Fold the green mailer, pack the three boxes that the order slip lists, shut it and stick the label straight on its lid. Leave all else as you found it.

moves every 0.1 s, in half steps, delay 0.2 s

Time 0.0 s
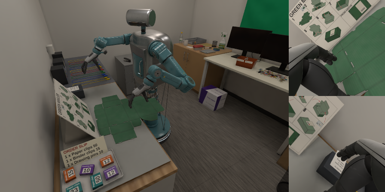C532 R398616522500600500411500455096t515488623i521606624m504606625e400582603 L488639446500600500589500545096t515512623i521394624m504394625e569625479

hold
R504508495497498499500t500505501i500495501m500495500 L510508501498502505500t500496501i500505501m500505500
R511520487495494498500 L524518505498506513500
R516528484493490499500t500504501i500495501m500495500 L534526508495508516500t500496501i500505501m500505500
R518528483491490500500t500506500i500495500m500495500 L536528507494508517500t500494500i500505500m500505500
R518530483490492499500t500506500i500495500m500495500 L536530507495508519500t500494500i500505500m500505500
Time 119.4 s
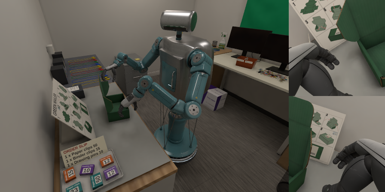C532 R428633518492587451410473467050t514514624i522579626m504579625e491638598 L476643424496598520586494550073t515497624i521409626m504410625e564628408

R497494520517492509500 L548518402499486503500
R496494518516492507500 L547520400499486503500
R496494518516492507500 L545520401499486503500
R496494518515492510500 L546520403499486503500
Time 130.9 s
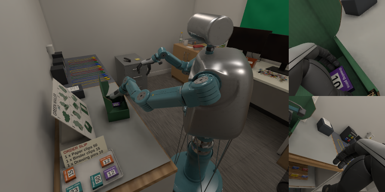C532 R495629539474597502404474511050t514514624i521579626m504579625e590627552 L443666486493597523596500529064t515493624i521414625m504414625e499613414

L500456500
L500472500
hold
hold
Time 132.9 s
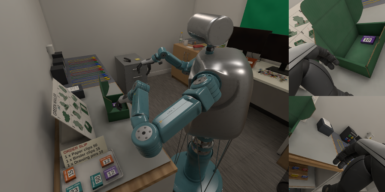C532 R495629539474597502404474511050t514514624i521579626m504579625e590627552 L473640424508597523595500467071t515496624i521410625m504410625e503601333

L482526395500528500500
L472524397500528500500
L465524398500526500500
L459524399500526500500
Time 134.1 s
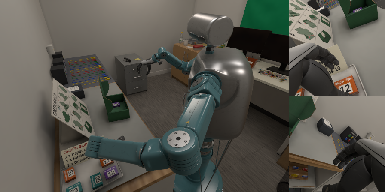C532 R495629539474597502404474511050t514514624i521579626m504579625e590627552 L451653359520597515559500419071t515496624i521410625m504410625e520588316

L470504407498524501500
L482502435498516501500
L494502473497508499500
L499500494
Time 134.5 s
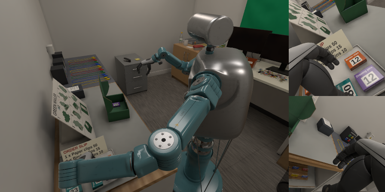C532 R495629539474597502404474511050t514514624i521579626m504579625e590627552 L445653341521597512545501411071t515496624i521410625m504410625e510595324

hold
hold
L498518501
L496542505e489512513
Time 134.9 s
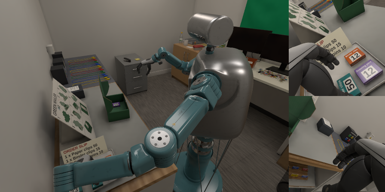C532 R495629539474597502404474511050t514514624i521579626m504579625e590627552 L445653340522597511544500410071t515496624i521410625m504410625e509595325

L496552505
L497544504
L500536500
L500532500
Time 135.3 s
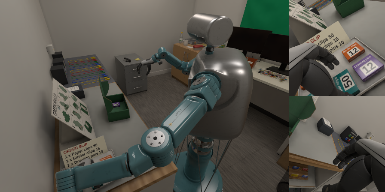C532 R495629539474597502404474511050t514514624i521579626m504579625e590627552 L444663341522597511544500410071t515496624i521410625m504410625e507598328

L500524500
hold
L500504500
Lt500499500i500502500m500501500
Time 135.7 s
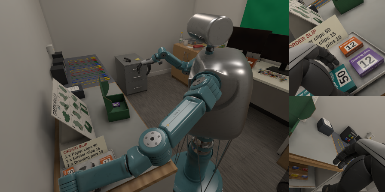C532 R495629539474597502404474511050t514514624i521579626m504579625e590627552 L444667341521597511544500410071t515496624i521410625m504410625e506601330

Lt500493500i500508500m500507500
Lt500489500i500506500m500511500
Lt500499500i500506500m500505500
Lt500502500i500505500m500505500
Lt500498500i500501500m500500501
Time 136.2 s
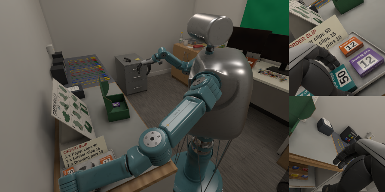C532 R495629539474597502404474511050t514514624i521579626m504579625e590627552 L444667341521597511544500410060t515492624i521416625m504417625e506601330

Lt500492500i500502500m500501500
Li500502500
Lt500491500i500503500m500502500
Lt500491500i500504500m500503500
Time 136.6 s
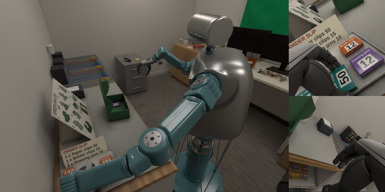C532 R495629539474597502404474511050t514514624i521579626m504579625e590627552 L444667341521597511544500410058t516491624i521420625m504418625e506601330

Lt500490499i500505499m500504500
L500490500t500489499i500506499
L500472500t500488499m500503500
L500450500t500488499i499507500m500504500
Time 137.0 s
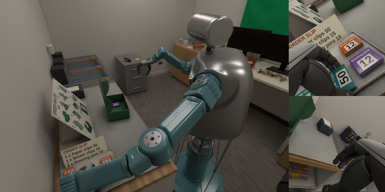C532 R495629539474597502404474511050t514514624i521579626m504579625e590627552 L444666341522597510544500410054t515489624i521421625m505420625e506600330

L500434500
L500448500
L500476500
hold
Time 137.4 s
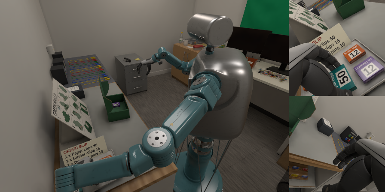C532 R495629539474597502404474511050t514514624i521579626m504579625e590627552 L444655341522597510544500410054t515489624i521420626m504420625e509595326

hold
L500496546500488500500
L501492591500474500500
L512484610500468500500
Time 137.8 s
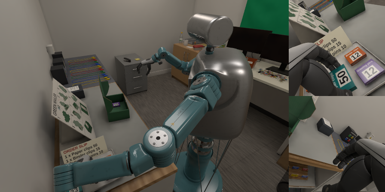C532 R495629539474597502404474511050t514514624i521579626m504579625e590627552 L444655344522597511547499412054t515489624i521420626m504420625e510595324

L519480611503468501500
L526478607503468501500
L534474605503468501500
L539468602503468501500
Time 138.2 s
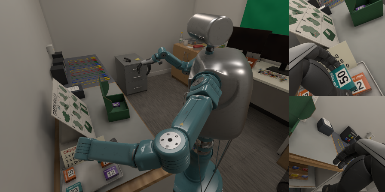C532 R495629539474597502404474511050t514514624i521579626m504579625e590627552 L447651368518597515566499425054t515489624i521420626m504420625e518589317

L542464600502468499500
L546464598502468499500
L548464597502468499500
L548464597502468499500e475508516
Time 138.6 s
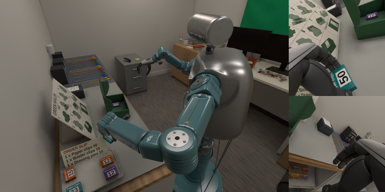C532 R495629539474597502404474511050t514514624i521579626m504579625e590627552 L456644389514597519582500442054t515489624i521420626m504420625e520586316

L545464596500468500500t502489499i500508499
L540466599500468500500
L535470599502466499500
L527474604502466499500
